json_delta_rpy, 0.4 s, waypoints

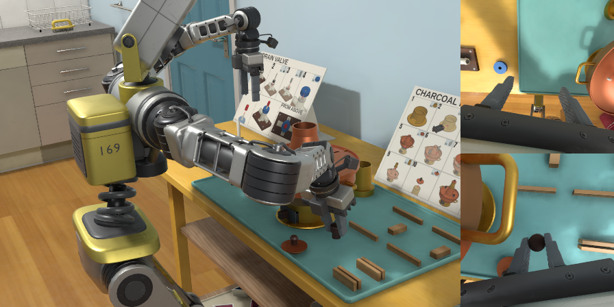R 371 -299 65, 32 13 -94, 38 -92 0, 25. L 401 176 269, 0 0 -100, -10 -100 0, 79. Base. Camera -314 -1312 712, 37 86 -35, 91 -42 -6

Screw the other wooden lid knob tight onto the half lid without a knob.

{"right": {"position": {"x": -35.9, "y": 32.5, "z": 112.4}, "rotation": {"roll": -0.4, "pitch": 0.2, "yaw": 10.8}, "grip": 0.14}, "left": {"position": {"x": -0.3, "y": 0.1, "z": 0.1}}}
